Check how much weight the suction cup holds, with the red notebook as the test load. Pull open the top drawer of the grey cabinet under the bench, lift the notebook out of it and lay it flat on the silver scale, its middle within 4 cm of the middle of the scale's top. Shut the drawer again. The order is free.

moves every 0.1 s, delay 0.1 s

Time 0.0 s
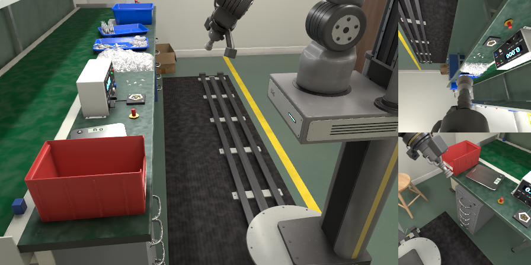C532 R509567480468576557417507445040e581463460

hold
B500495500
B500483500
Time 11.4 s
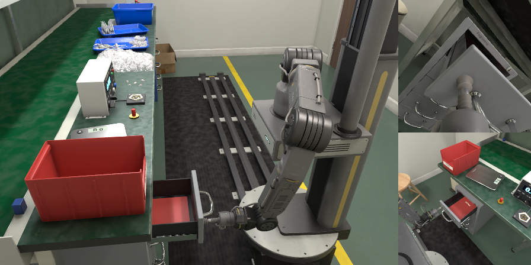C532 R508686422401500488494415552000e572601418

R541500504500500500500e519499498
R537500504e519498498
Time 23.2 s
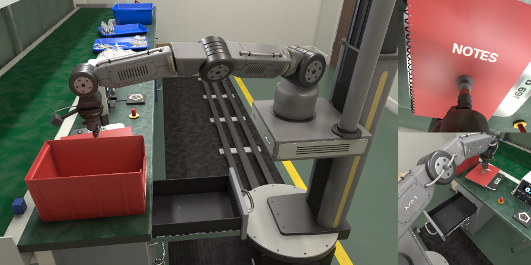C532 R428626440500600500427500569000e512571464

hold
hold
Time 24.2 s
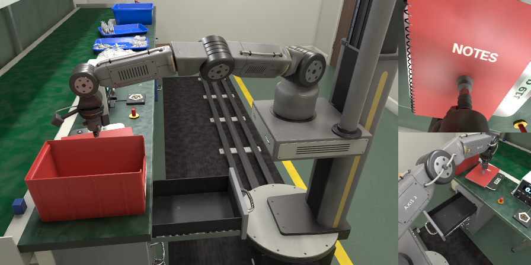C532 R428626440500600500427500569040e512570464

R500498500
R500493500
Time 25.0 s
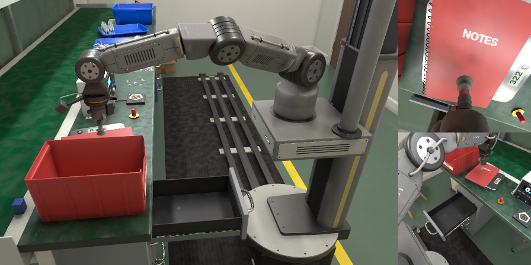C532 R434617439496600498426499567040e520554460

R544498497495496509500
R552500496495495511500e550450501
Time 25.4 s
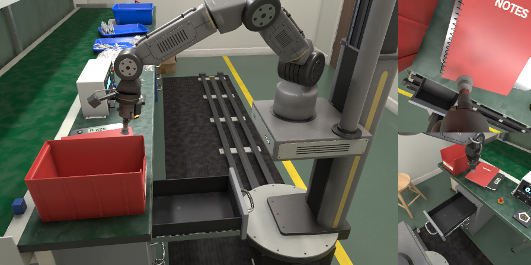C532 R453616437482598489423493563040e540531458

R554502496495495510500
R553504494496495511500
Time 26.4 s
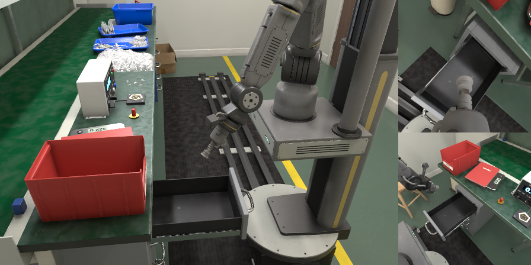C532 R508629426443578475422457545040e571514463

R539531482506494516500
R539531483506494516500
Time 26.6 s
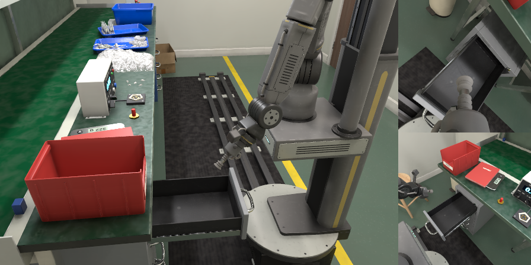C532 R517636422436573476425447539040e575518454

R539533485506495516500
R537535489505497517500
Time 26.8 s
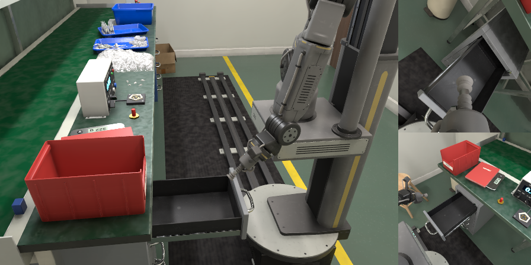C532 R526642419428565476431436533040e582526443

R534536495504499518500
R530537502503501518500
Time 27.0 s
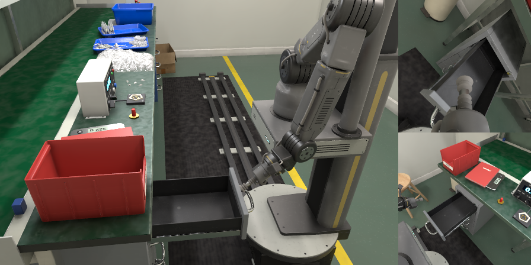C532 R534650416421556476439426529040e591537433

R524538509501503518500
R519538514500504517500
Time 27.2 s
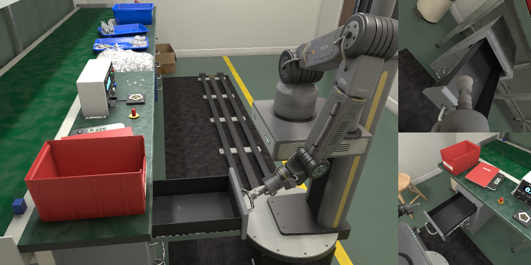C532 R541658416414545478450418527040e599550426

R516536517499505517500
R513534518498505516500
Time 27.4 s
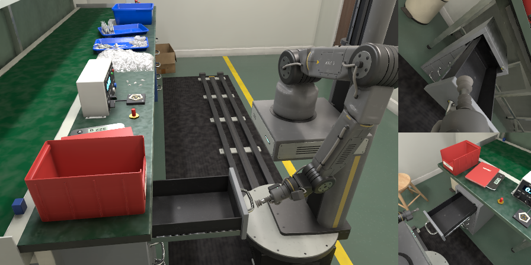C532 R545667419408533481462412529040e606564421

R510531516499504515500
R505527512499504513500
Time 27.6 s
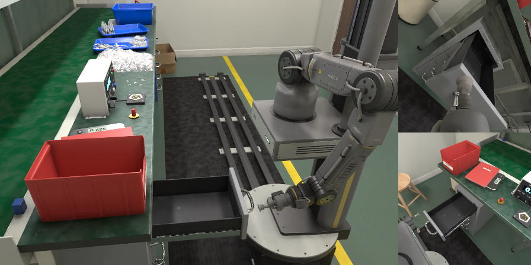C532 R548674423404521484475408531040e610578420

R498523507499503510500e506541503
R492518503499501508500
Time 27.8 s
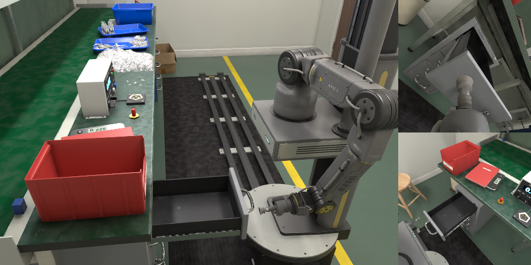C532 R550680426401511487485407533040e612590420

R490514501499500507500
R491509499499500504500
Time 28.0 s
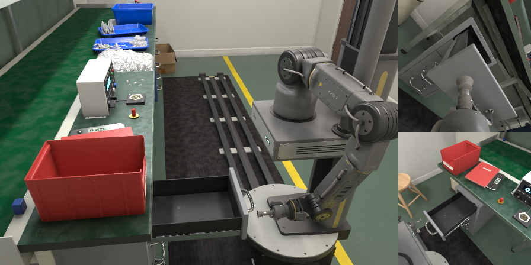C532 R548685427401504488492406533040e613597421

R495504499
R498501500500500500500
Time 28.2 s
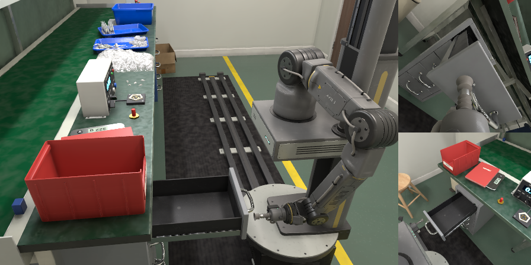C532 R546687427401500488496406534040e612602421

R500500500
hold
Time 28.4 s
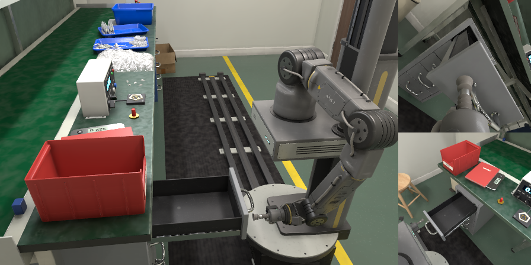C532 R545687427401500488496406534040e612602421

R498500499
R492500499
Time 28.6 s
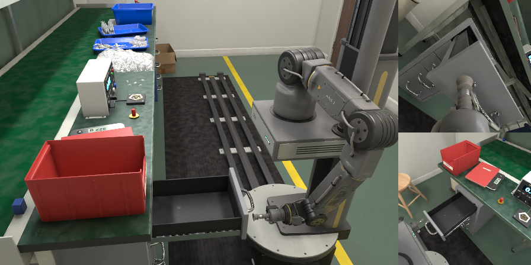C532 R545687427401500488496406534040e612602421

R487500498
R483500498
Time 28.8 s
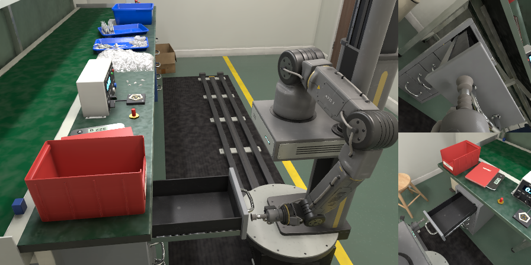C532 R543687427401500488496406534040e611602421

R479500498
R473500497
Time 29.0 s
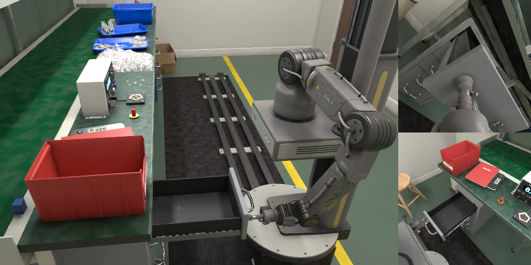C532 R539687426401500488496406534040e609602420

R466499496
R458499495e481506497
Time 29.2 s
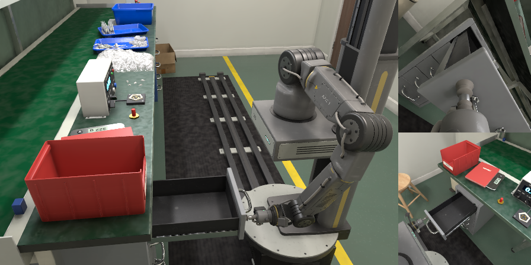C532 R533687425401500488496406534040e606603420

R453499494e480509498
R450499494
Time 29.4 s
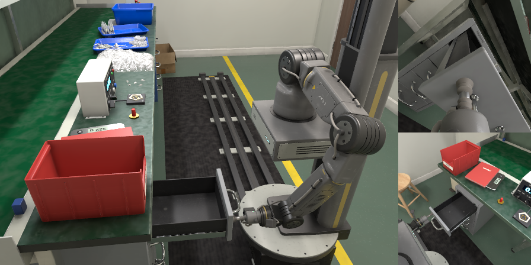C532 R524687424401500488496406534040e602604419

R448499494500500500500
R447499494
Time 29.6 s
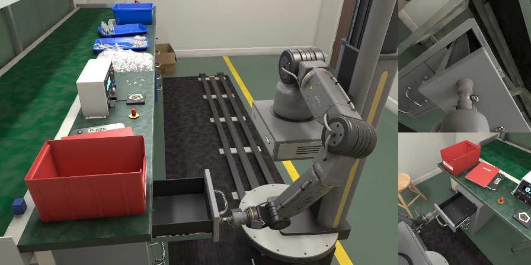C532 R513687423401500488496406534040e597606418

R448499494
R449500494e472509502
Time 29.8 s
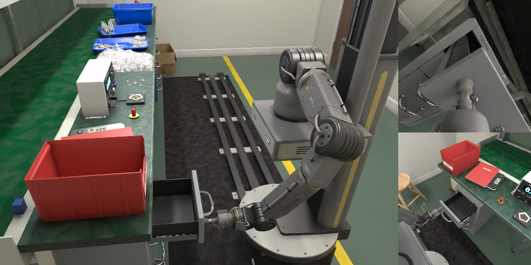C532 R501687421401500488496406534040e590608418

R452500495e474510504
R457500495
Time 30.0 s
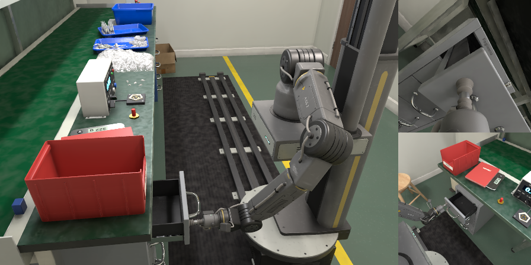C532 R490687420401500488496406534040e584610419

R461499495
R465499496
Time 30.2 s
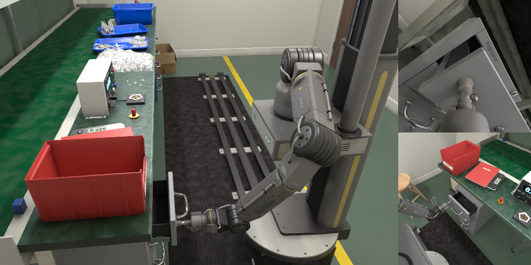C532 R481687419401500488496406534040e578612420

R468499496
R472500497
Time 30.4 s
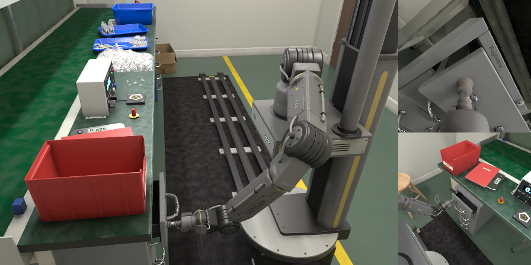C532 R474687418401500488496406534040e573613421

R476500497
R481500498
